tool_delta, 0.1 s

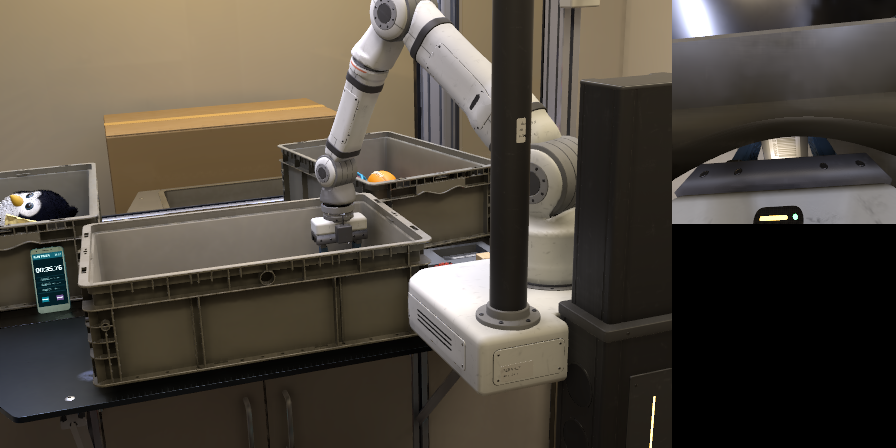R -15 578 1603, 0 100 0, 96 0 28, 58. Base. Camera 626, -1 28 96, 100 5 0

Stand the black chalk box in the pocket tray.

R498498482500500500490 B500500500
